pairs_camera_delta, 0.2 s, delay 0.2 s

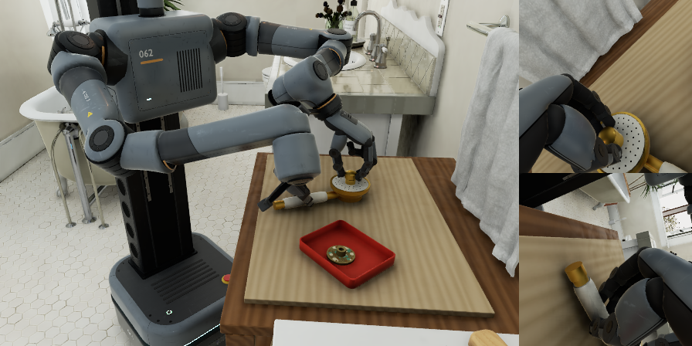R 94 48 877, 45 59 67, -41 -53 75, 15, tips 16 26 123, 25 59 125, 6 55 124, -14 43 56. L 197 -3 884, 1 89 46, -97 -11 23, 20, tips 17 -28 124, 25 -65 124, 6 -64 125, -13 -40 67. Camera 490, -1 -88 -47

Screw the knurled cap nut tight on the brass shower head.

R: position x=+0 y=+1 z=+1 rotation rx=-0.1 ry=-0.2 rz=+0.0 grip=-15 thumb thumb_x=+3 thumb_y=+29 thumb_z=-10 index index_x=-1 index_y=-16 index_z=-7 middle middle_x=+0 middle_y=-13 middle_z=-7 ring ring_x=+0 ring_y=+0 ring_z=+0 | L: position x=-1 y=+1 z=+1 rotation rx=+0.2 ry=+9.7 rz=+5.2 grip=-17 thumb thumb_x=+0 thumb_y=-12 thumb_z=-3 index index_x=+0 index_y=+5 index_z=-1 middle middle_x=+0 middle_y=+7 middle_z=-2 ring ring_x=+0 ring_y=+0 ring_z=-3
